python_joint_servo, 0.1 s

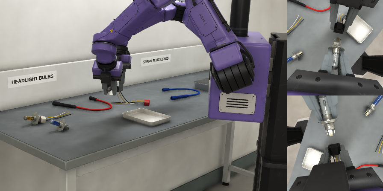R joints 127 40 55 109 102 73 123, 471 -108 143, 0 25 -97, 100 -1 0, 29. L joints 154 -10 17 105 61 -53 89, 471 -10 156, 0 -54 -84, -100 1 0, 19. Torso joints 731. Base. Camera 155 1593 557, 12 -96 -25, -99 -13 4
right.servo_j([2.224, 0.705, 0.960, 1.902, 1.788, 1.279, 2.151])
right.gripper.move(0.029)
left.servo_j([2.684, -0.170, 0.299, 1.836, 1.072, -0.925, 1.560])
left.gripper.move(0.019)
torso.move(0.731)
base.move(0.000, 0.000, 0.000)

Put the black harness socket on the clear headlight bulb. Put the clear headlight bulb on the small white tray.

right.servo_j([2.212, 0.663, 0.988, 1.887, 1.805, 1.272, 2.175])
right.gripper.move(0.000)
left.servo_j([2.689, -0.169, 0.301, 1.841, 1.074, -0.923, 1.561])
left.gripper.move(0.000)
